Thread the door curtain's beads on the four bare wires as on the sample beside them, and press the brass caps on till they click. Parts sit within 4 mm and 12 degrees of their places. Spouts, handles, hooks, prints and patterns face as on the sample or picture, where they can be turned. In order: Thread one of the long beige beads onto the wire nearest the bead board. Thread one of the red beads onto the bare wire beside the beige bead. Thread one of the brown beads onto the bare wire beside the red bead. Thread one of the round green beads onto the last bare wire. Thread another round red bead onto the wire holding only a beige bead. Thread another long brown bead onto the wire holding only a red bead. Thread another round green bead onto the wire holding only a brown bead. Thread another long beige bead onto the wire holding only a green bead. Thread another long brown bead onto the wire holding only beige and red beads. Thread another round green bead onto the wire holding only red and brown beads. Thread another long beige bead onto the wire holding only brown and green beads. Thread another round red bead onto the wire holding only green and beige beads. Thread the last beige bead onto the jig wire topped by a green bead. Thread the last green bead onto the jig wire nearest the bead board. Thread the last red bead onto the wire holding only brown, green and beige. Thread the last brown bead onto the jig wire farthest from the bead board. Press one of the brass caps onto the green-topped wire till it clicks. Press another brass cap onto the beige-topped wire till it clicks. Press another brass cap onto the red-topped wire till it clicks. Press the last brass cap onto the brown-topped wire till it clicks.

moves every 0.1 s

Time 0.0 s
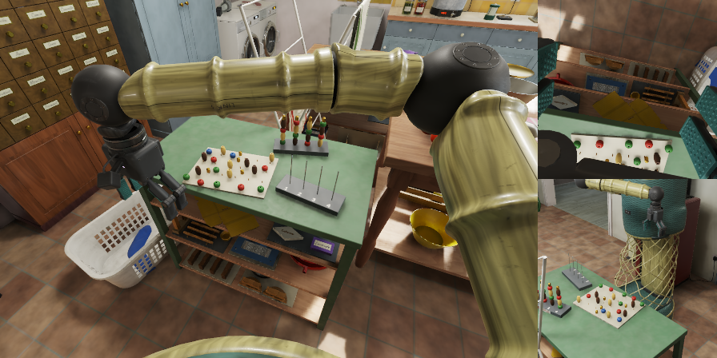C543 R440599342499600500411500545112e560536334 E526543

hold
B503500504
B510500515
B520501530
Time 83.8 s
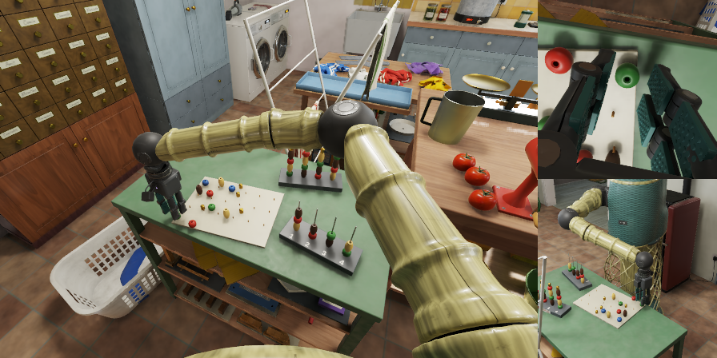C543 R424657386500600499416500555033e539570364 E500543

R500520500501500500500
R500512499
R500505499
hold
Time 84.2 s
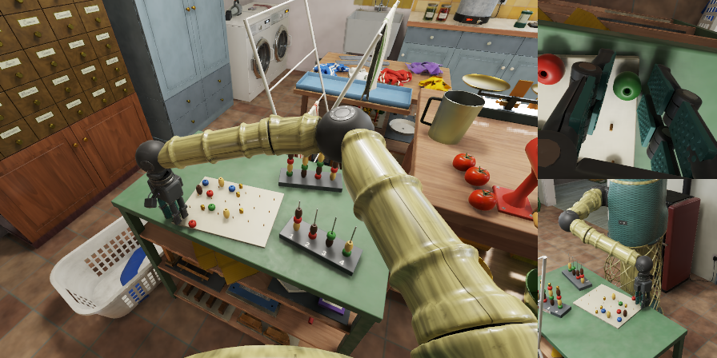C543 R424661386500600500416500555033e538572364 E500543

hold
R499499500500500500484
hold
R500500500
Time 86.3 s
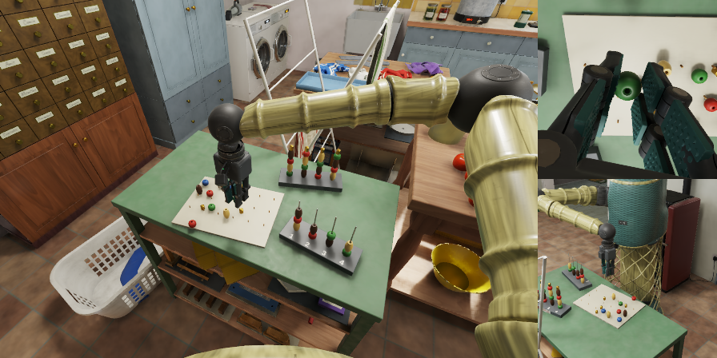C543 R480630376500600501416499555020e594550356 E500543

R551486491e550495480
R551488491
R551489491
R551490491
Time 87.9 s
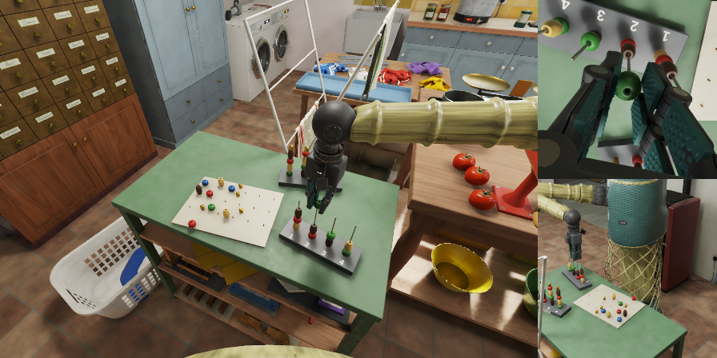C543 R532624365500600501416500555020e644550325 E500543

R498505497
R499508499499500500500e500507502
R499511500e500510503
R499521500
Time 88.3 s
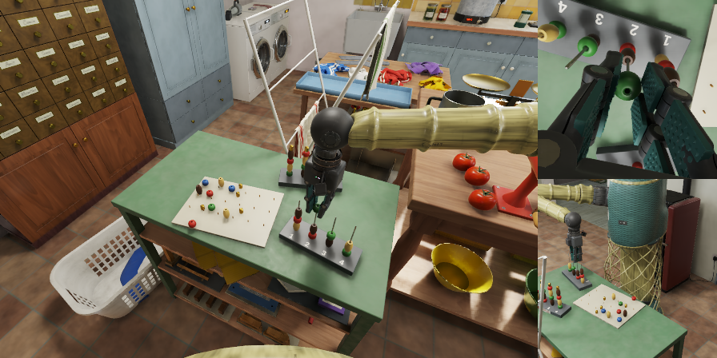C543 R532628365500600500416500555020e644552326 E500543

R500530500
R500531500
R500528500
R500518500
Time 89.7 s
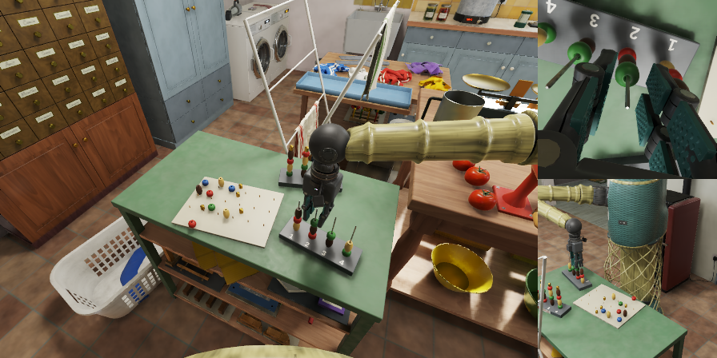C543 R532634365500600500416500555030e644555327 E500543

R493460502
R484471505
R468485510
R455494515
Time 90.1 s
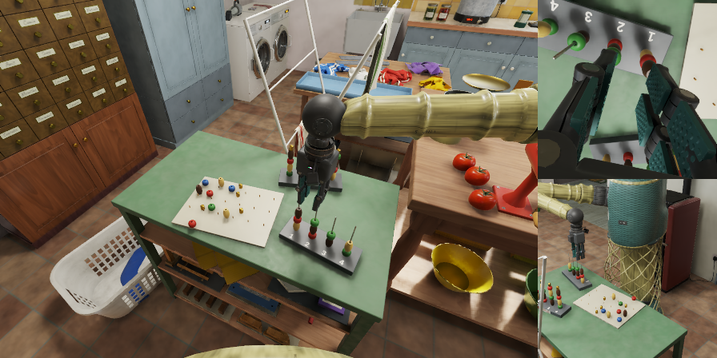C542 R525620367500600500416500555030e638548331 E500543

R448501517e454497535
R447507517
R448512516
R449516516
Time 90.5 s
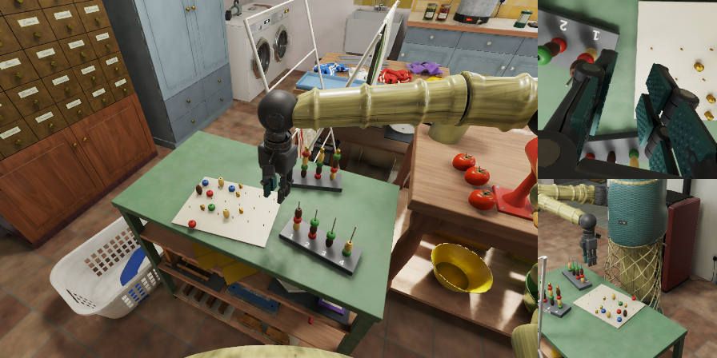C543 R502623375501600500416501555030e617547346 E500543

R450519516
R451523516e453516524
R453527515
R456531514
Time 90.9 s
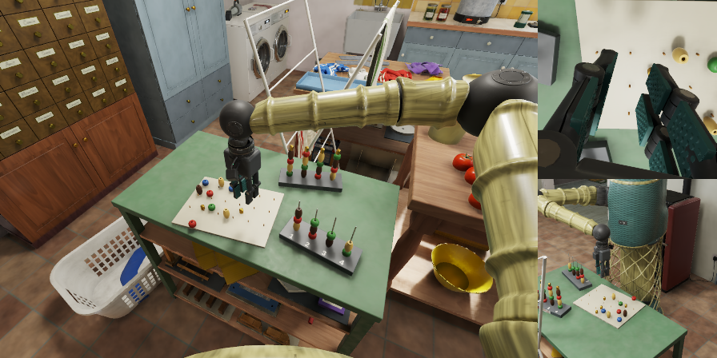C543 R481633381501600499416501555030e595553356 E500543

R461535513
R466537511
R477533508
R487525504
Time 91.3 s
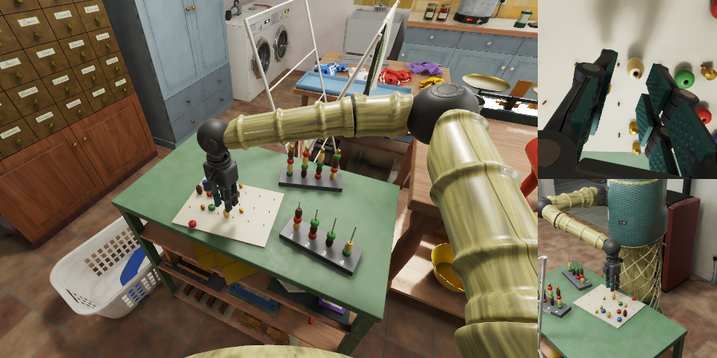C543 R466647386501600499416501555030e580561362 E500543

R495513502
hold
hold
hold
hold
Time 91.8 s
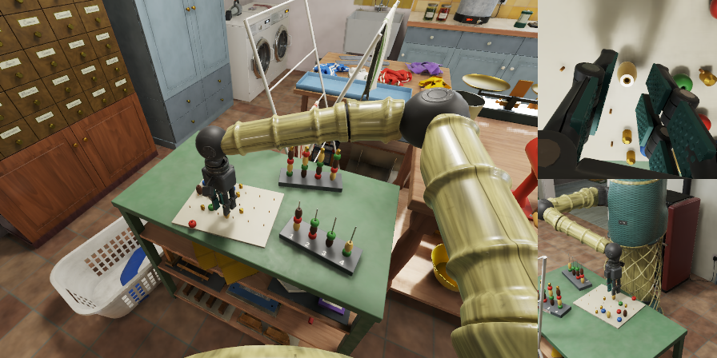C543 R465651387500600500416500555030e578563362 E500543

R500509501
R501518501
R501519501
R500515500
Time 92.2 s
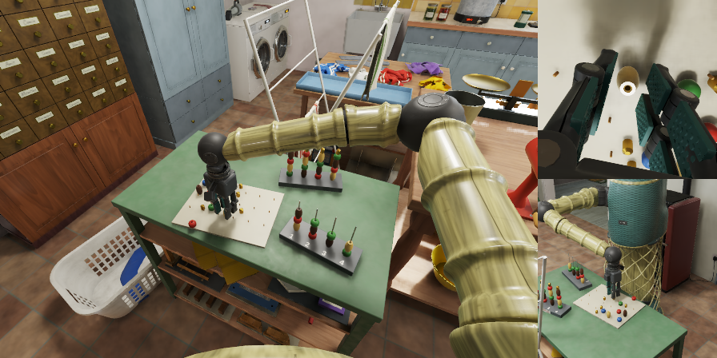C543 R465657387500600500416500555030e578566362 E500543

R499509499
R500505499
hold
R500500500
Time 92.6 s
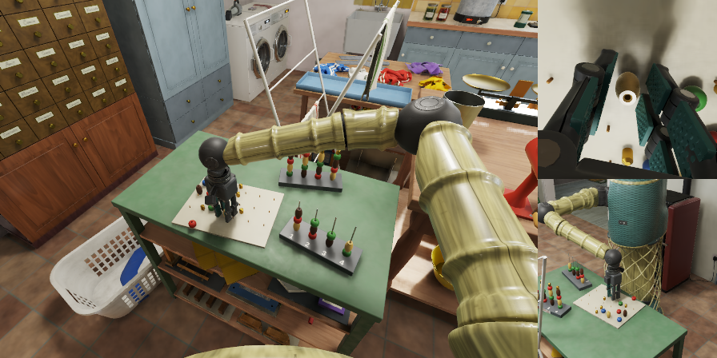C543 R465659387500600500416500555030e577567363 E500543

R500499500500500500484
hold
R500500500
hold
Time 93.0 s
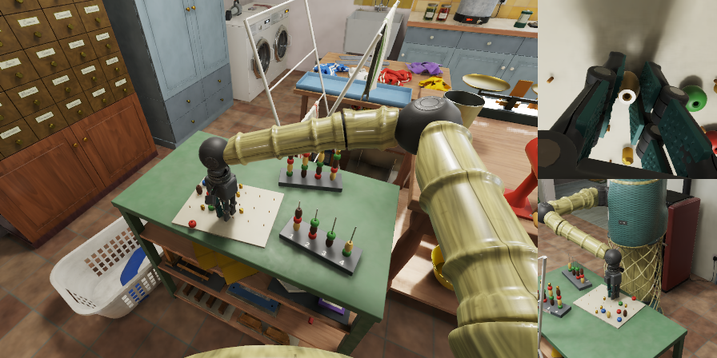C543 R465659387500600500416500555016e577567363 E500543

hold
hold
R500491500
R502480499e507492498
R510468496e515487496
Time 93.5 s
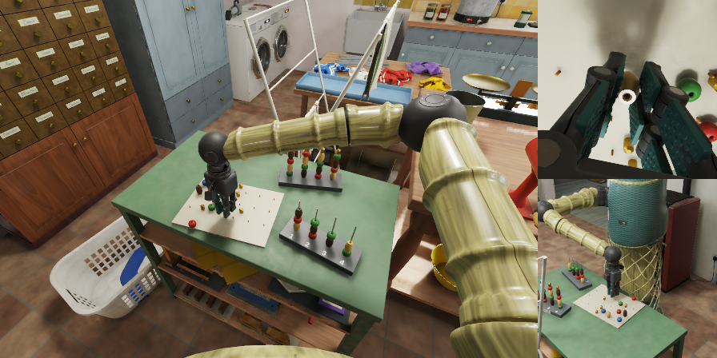C543 R466653387500600500416500555016e579565362 E500543

R520461493e523480493
R530460490e533475489
R536464487
R540468486
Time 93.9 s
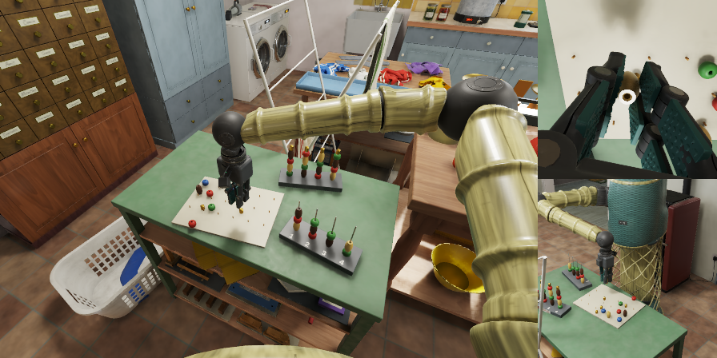C543 R479637382500600501416499555016e592556358 E500543

R543471485
R544475484
R545477485499500500500e546490477
R546479485e547494475
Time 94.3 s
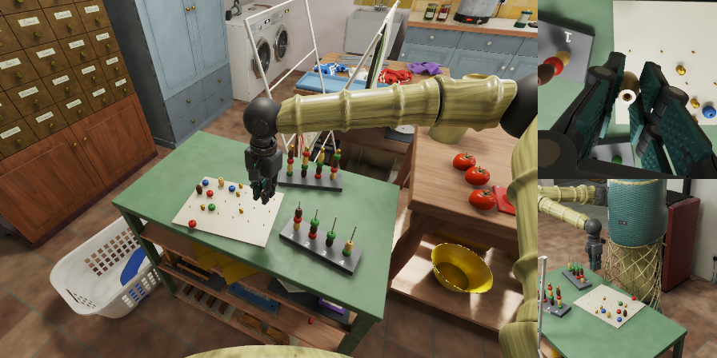C543 R499626376499600501416499555016e612549349 E500543

R548481484
R548484483
R549487483
R550490483
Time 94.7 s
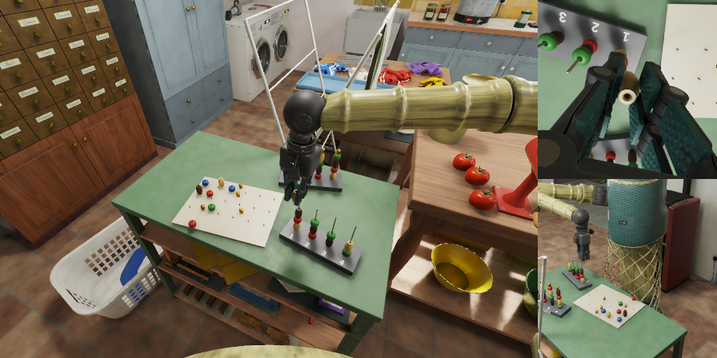C543 R520619368499600501416499555016e632547335 E500543

R550493483e544506464
R549499483
R546505484
R535507488
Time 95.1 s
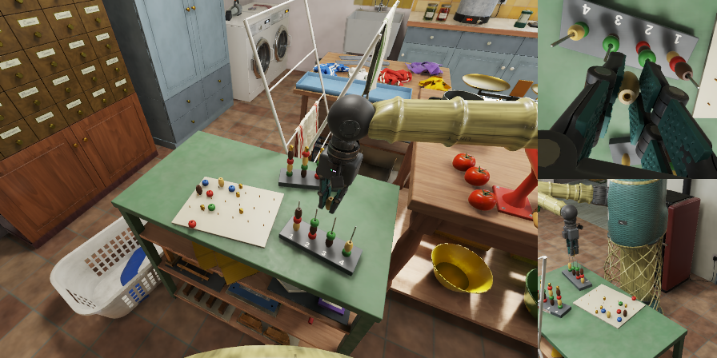C543 R540620361499600500416499555016e650550319 E500543

R523508492
R510505496
R502502498
hold
hold
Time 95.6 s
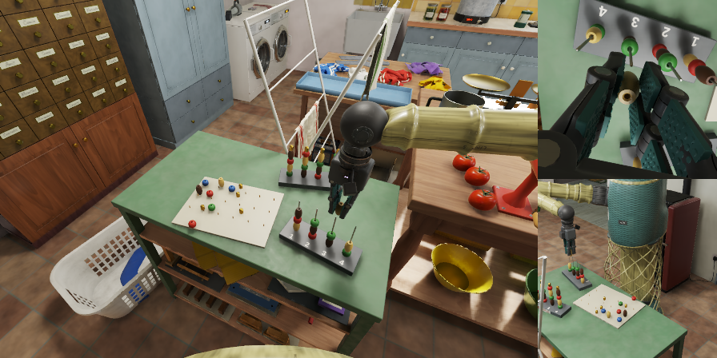C543 R545621359500600500416500555016e655551314 E500543

R497501497
R495502494
R495504495
R497505497
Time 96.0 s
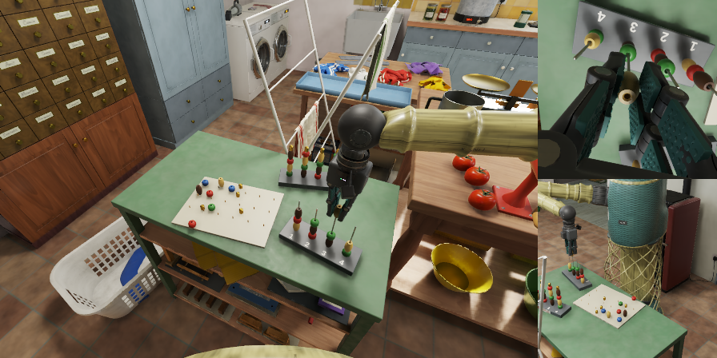C543 R543622358500600500416500555016e655551315 E500543

R499508499
R500511500
R500520500e500512503
R500529499
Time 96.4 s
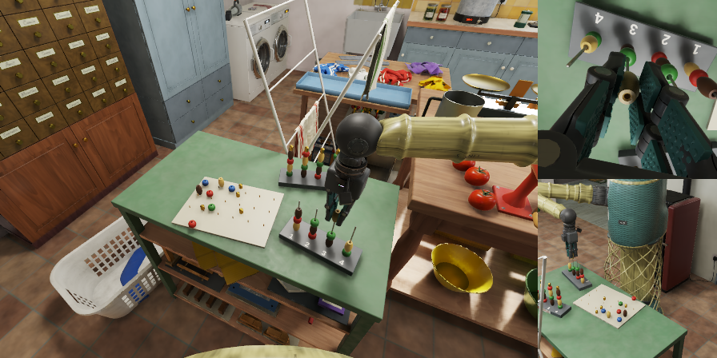C542 R543628358500600500416500555016e654554316 E500543

R500532500
R499529500
R499518499
R500509499500500500517
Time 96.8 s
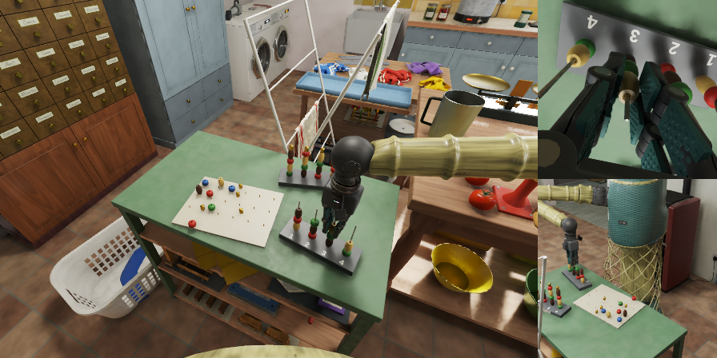C543 R543640357500600500416500555016e654559317 E500543

hold
hold
hold
hold
hold
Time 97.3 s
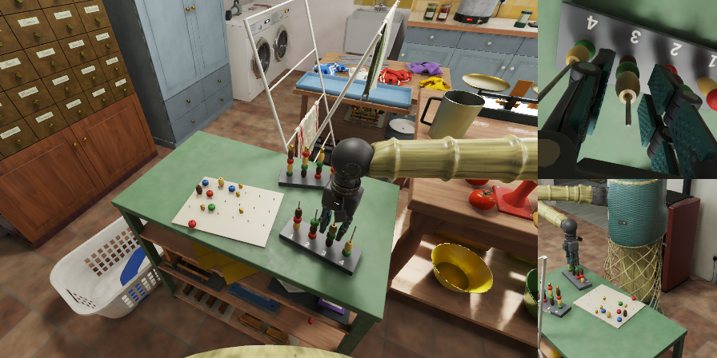C543 R543641357500600500416500555033e654559317 E500543

R499490500
R499479500
R500467500e502489495
R498461500
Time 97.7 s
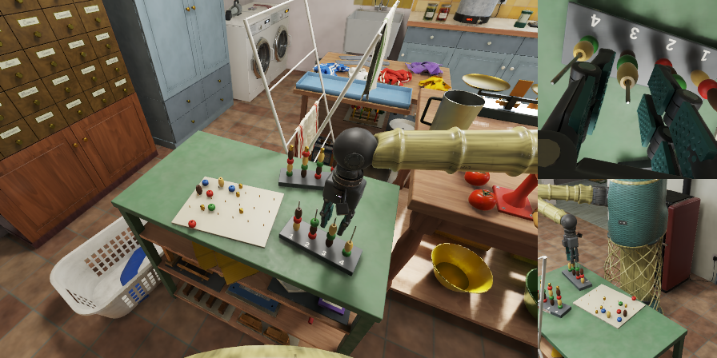C543 R543632357500600500416500555033e654556316 E500543

R491465502
R481476504
R466486507
R454493509e462490536
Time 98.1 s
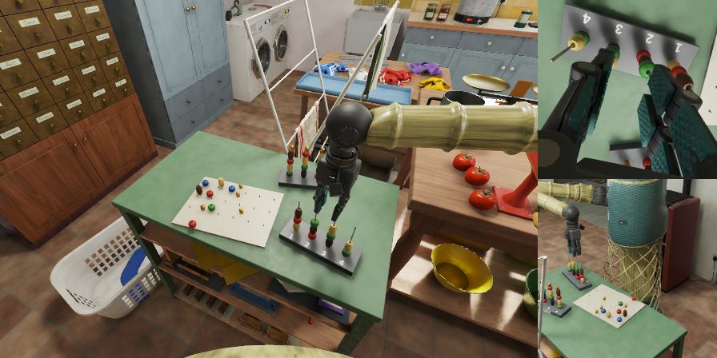C542 R535621359500600500416500555033e648549321 E500543

R447498510e456493540
R446501510e454494538
R447503510e453495535
R447505510e452499533
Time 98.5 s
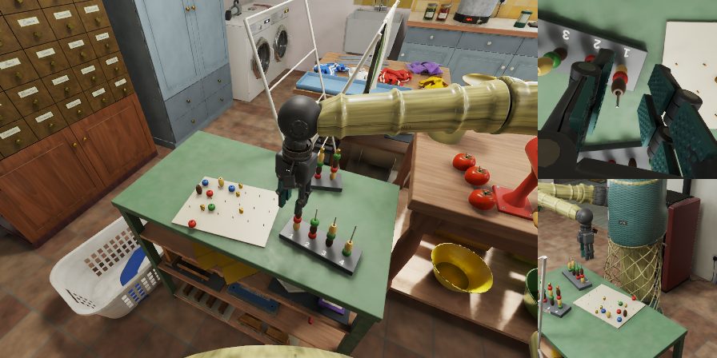C543 R512620364500600499416501555033e628546338 E500543

R447506511
R447508510
R448510510
R448511510e451506523
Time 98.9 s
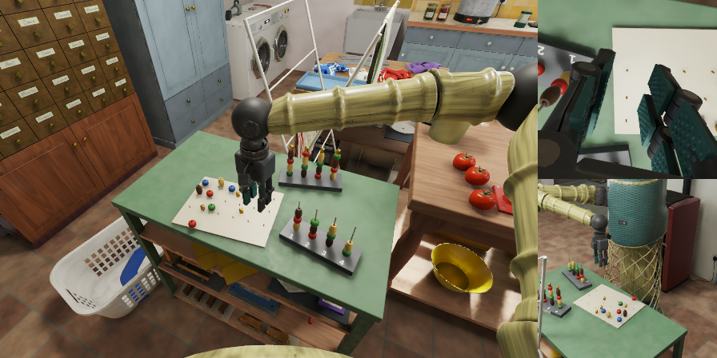C543 R489624368500600499416501555033e606546351 E500543

R449513511e450510521
R449515510
R449517510
R450519510
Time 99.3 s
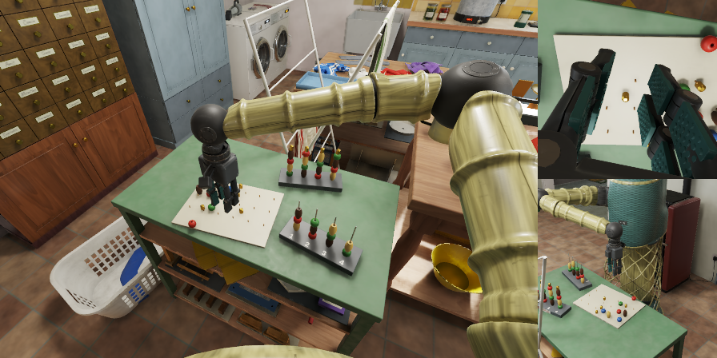C543 R467630373500600499416501555033e583550359 E500543

R452522510
R454525510
R458529509e456523508
R463532508
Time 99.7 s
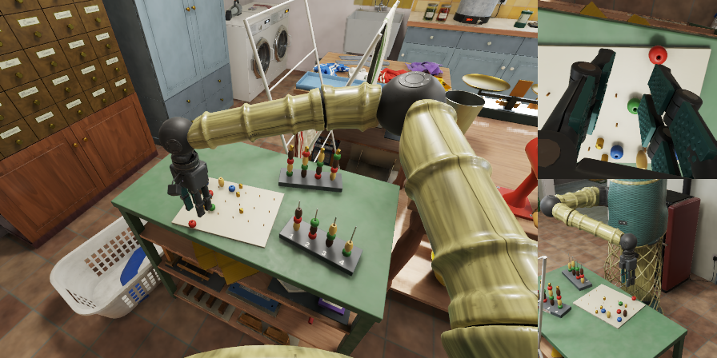C543 R446641377501600499416501555033e563557363 E500543

R475529506
R486522504
R495511502
R499503501
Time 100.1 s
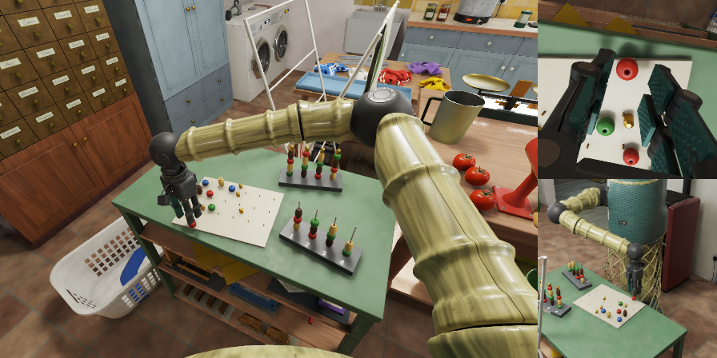C543 R439650378500600499416501555033e554564364 E500543

R500500500501500500500
hold
R500502500
R501511500
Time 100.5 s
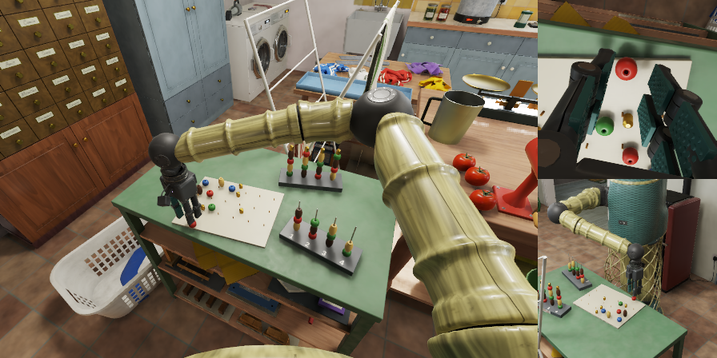C543 R439651378500600500416500555033e554563364 E500543

R501521499
R500523499
R500519500
R500512500
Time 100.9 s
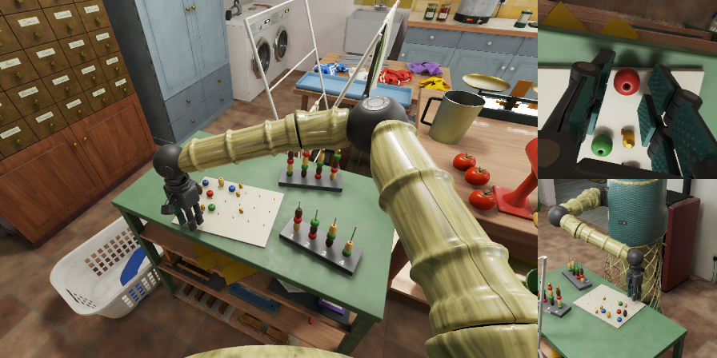C543 R439660378500600500416500555033e553568365 E500543

R500506500
hold
hold
R500499499500500500483
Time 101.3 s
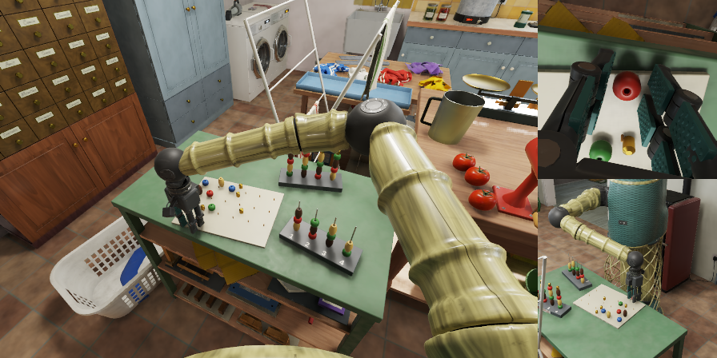C543 R439661378500600500416500555033e553569365 E500543

hold
hold
hold
hold
hold
